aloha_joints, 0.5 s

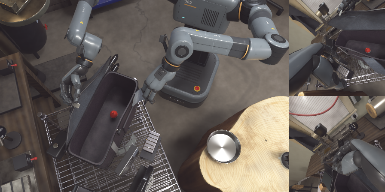R joints 81 78 -64 79 -113 40 -49, 774 -294 375, 78 57 -25, 49 -82 -31, 9, tips 17 42 122, 25 59 123, 6 77 124, -14 64 121. L joints 104 46 -69 94 84 -78 44, 607 -30 360, 0 8 -100, -89 46 4, 66, tips 17 -5 124, 27 -88 125, 6 -88 125, -16 -88 121. Torso joints 487. Camera 970 107 1219, -34 -18 -92, -40 92 -3
[1.815, 0.809, -1.199, 1.640, 1.470, -1.358, 0.768, 0.69, 0.017, -0.005, 0.124, 0.027, -0.088, 0.125, 0.006, -0.088, 0.125, -0.016, -0.088, 0.121, 1.407, 1.368, -1.121, 1.377, -1.981, 0.702, -0.863, 0.10, 0.017, 0.042, 0.122, 0.025, 0.059, 0.123, 0.006, 0.077, 0.124, -0.014, 0.064, 0.121, 0.487]

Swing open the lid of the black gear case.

[1.776, 0.477, -1.263, 1.241, 1.454, -1.194, 0.437, 0.69, 0.017, -0.006, 0.123, 0.027, -0.088, 0.125, 0.006, -0.088, 0.125, -0.017, -0.088, 0.121, 1.303, 1.520, -1.099, 1.519, -1.944, 0.604, -0.666, 0.00, 0.020, 0.058, 0.116, 0.024, 0.052, 0.121, 0.006, 0.070, 0.123, -0.014, 0.063, 0.121, 0.487]
